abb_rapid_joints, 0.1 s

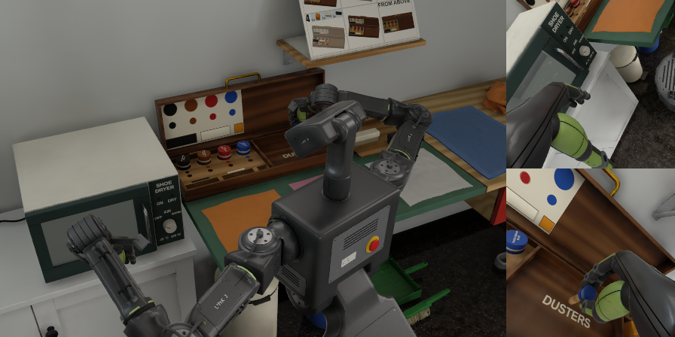R joints 98 69 -75 123 -120 88 -116, 478 -308 131, 19 -6 -98, 95 -24 20, 15, tips 14 30 125, 24 59 126, 6 62 125, -10 42 56, -22 42 51. L joints 91 114 -63 110 123 -93 -42, 235 473 122, -6 6 -100, -70 71 9, 96, tips 15 12 123, 21 -106 124, 4 -106 125, -13 -107 122, -28 -104 102. Torso joints 278. Base. Camera -673 814 1056, 64 -52 -57, -63 -78 0
T_ROB_R: MoveAbsJ [98.2,69.0,-75.0,122.9,-120.0,88.1,-115.9], vmax, fine, tool0;
T_ROB_R: g_MoveTo 15.1;
T_ROB_R: Set_thumb [14.1,30.3,124.7];
T_ROB_R: Set_index [24.5,58.8,126.4];
T_ROB_R: Set_middle [5.9,61.9,125.3];
T_ROB_R: Set_ring [-9.6,42.4,56.1];
T_ROB_R: Set_little [-21.8,41.9,51.2];
T_ROB_L: MoveAbsJ [90.7,114.2,-62.7,109.8,123.2,-93.4,-41.6], vmax, fine, tool0;
T_ROB_L: g_MoveTo 96.0;
T_ROB_L: Set_thumb [15.1,12.0,123.1];
T_ROB_L: Set_index [21.1,-105.7,124.2];
T_ROB_L: Set_middle [4.0,-106.2,125.3];
T_ROB_L: Set_ring [-12.5,-106.9,121.5];
T_ROB_L: Set_little [-28.1,-104.4,102.2];
Set_torso [277.6];
Set_base [0.0,0.0,0.0];

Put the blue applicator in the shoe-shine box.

T_ROB_R: MoveAbsJ [98.3,61.6,-75.0,120.9,-118.6,89.0,-114.7], vmax, fine, tool0;
T_ROB_R: g_MoveTo 0.7;
T_ROB_R: Set_thumb [17.0,46.2,120.6];
T_ROB_R: Set_index [22.3,49.1,123.2];
T_ROB_R: Set_middle [6.4,55.3,123.0];
T_ROB_R: Set_ring [-9.7,42.7,56.0];
T_ROB_R: Set_little [-21.5,41.9,51.2];
T_ROB_L: MoveAbsJ [89.5,114.5,-62.3,109.8,123.5,-92.8,-42.0], vmax, fine, tool0;
Set_torso [278.8];
